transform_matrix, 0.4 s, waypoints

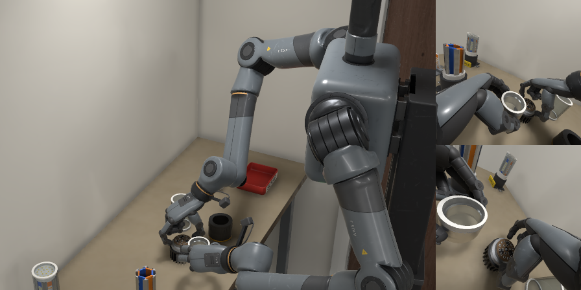R 452 -10 51, -2 1 -100, 87 49 -1, 36, tips 17 11 112, 27 82 114, 6 44 75, -13 40 66. L 379 72 93, 36 -74 -56, -90 -44 0, 49, tips 17 -13 124, 26 -79 124, 6 -78 124, -14 -42 57. Camera 0 1388 1198, 22 -84 -50, -96 -26 3
right matrix: -0.491 0.871 -0.016 0.452 0.871 0.491 0.012 -0.010 0.019 -0.008 -1.000 0.051; gripper: 0.036; thumb: 0.017 0.011 0.112; index: 0.027 0.082 0.114; middle: 0.006 0.044 0.075; ring: -0.013 0.040 0.066
left matrix: 0.246 -0.900 0.360 0.379 -0.508 -0.436 -0.743 0.072 0.825 0.000 -0.565 0.093; gripper: 0.049; thumb: 0.017 -0.013 0.124; index: 0.026 -0.079 0.124; middle: 0.006 -0.078 0.124; ring: -0.014 -0.042 0.057

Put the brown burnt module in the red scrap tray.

right matrix: -0.491 0.871 -0.015 0.453 0.871 0.491 0.012 -0.010 0.018 -0.007 -1.000 0.051; gripper: 0.033; thumb: 0.017 0.014 0.108; index: 0.027 0.079 0.110
left matrix: 0.246 -0.900 0.360 0.379 -0.508 -0.436 -0.743 0.072 0.826 0.000 -0.564 0.093; gripper: 0.034; thumb: 0.018 -0.036 0.120; index: 0.025 -0.066 0.123; middle: 0.006 -0.067 0.121; ring: -0.013 -0.042 0.057
